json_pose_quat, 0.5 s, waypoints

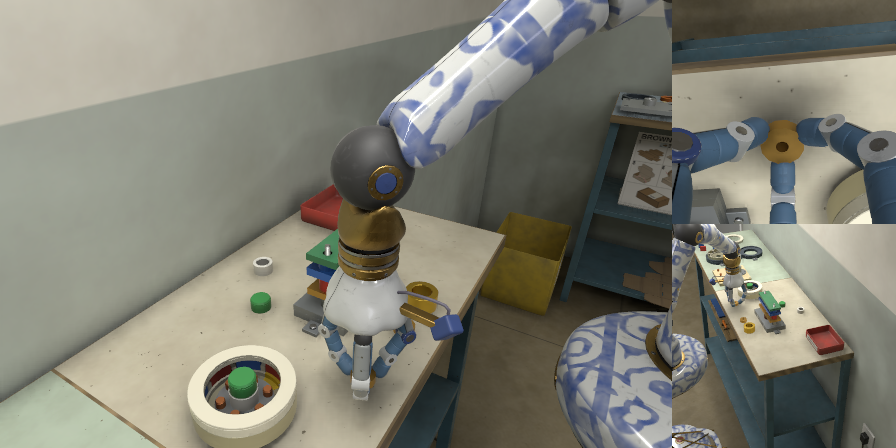R 423 264 31, 0 -1 -100, 58 81 0, 22, tips 0 -20 145, 15 9 145, -17 9 145. Base. Camera 252 610 431, 46 -75 -47, -86 -52 0
{"arm": {"position": [0.423, 0.264, 0.031], "rotation": [0.003, 0.307, 0.952, -0.002], "gripper": 0.022, "thumb": [0.000, -0.020, 0.145], "index": [0.015, 0.009, 0.145], "middle": [-0.017, 0.009, 0.145]}, "base": [0.000, 0.000, 0.000]}

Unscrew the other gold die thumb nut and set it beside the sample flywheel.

{"arm": {"position": [0.423, 0.264, 0.017], "rotation": [0.004, 0.309, 0.951, -0.001], "gripper": 0.008, "thumb": [0.000, 0.004, 0.131], "index": [-0.014, -0.009, 0.122], "middle": [0.013, -0.007, 0.123]}}
